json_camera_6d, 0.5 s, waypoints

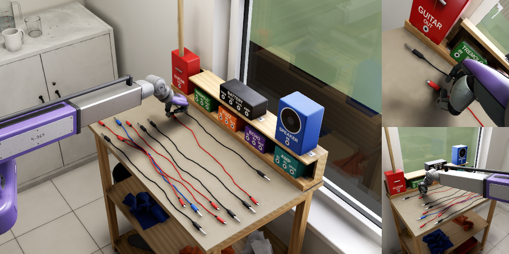R -61 -51 2029, -2 78 63, 81 -36 47, 5, tips 18 31 104, 18 65 105, 6 36 87, -8 31 78, -18 32 70. Base. Camera 2053, 0 -80 -61
{"arm": {"position": [-0.061, -0.051, 2.029], "rotation": [-0.591, -0.519, 0.618, 0.806, -0.358, 0.471], "gripper": 0.005, "thumb": [0.018, 0.031, 0.104], "index": [0.018, 0.065, 0.105], "middle": [0.006, 0.036, 0.087], "ring": [-0.008, 0.031, 0.078], "little": [-0.018, 0.032, 0.070]}, "base": [0.000, 0.000, 0.000]}

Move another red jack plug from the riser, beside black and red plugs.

{"arm": {"position": [-0.067, -0.044, 2.044], "rotation": [-0.577, -0.520, 0.630, 0.816, -0.353, 0.457], "gripper": 0.005, "thumb": [0.018, 0.031, 0.105], "index": [0.018, 0.064, 0.105], "middle": [0.006, 0.036, 0.087], "ring": [-0.009, 0.032, 0.077], "little": [-0.018, 0.032, 0.071]}, "base": [0.000, 0.000, 0.000]}
